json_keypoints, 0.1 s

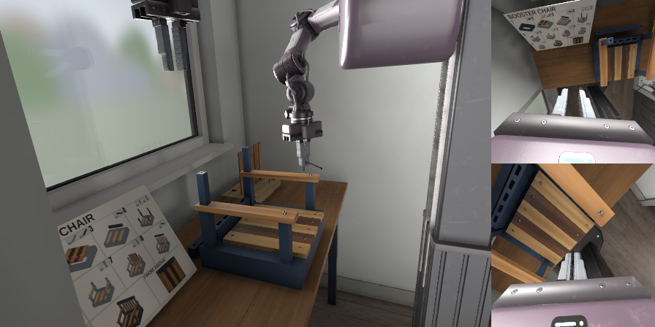R 259 -146 286, -5 5 -100, -70 -71 0, 4. L 402 239 579, 0 0 -100, -24 -97 0, 20. Base. Camera 61 694 546, 41 -87 -29, -91 -41 -7
{"right": {"points": [265.4, -151.6, 406.1, 267.9, -137.2, 286.3, 250.9, -154.5, 286.4]}, "left": {"points": [402.3, 239.5, 698.7, 397.4, 219.4, 578.8, 407.0, 258.8, 578.7]}, "base": [0.0, 0.0, 0.000]}

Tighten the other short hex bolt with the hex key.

{"right": {"points": [265.0, -188.3, 406.7, 264.0, -176.5, 286.9, 252.6, -192.9, 287.0]}, "left": {"points": [401.8, 238.7, 698.7, 396.9, 218.7, 578.8, 406.6, 258.0, 578.7]}, "base": [-0.2, 0.2, 0.000]}
